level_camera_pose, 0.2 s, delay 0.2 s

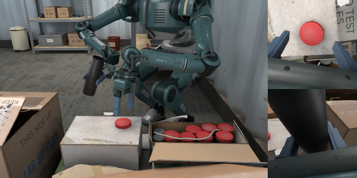R -183 334 902, -37 21 -90, -90 -32 29, 51. L -44 406 765, -14 98 -13, 47 18 86, 90. Camera 857, 0 39 92, 100 1 0
R454583475463521410410468529051 L489602441486598487547518586090

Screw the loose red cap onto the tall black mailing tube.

R454583475463521410410468529042 L488612438499600500549500587085
